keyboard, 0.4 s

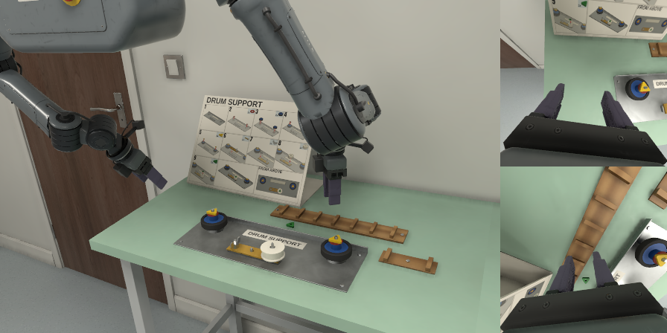R 172 528 1013, 0 100 0, 11 0 -99, 36. L -306 484 1098, 38 83 41, 74 0 -68, 70. Base. Camera 608, -3 39 92, 100 8 0

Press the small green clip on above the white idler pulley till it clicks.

R> a39 f6 s1 q27
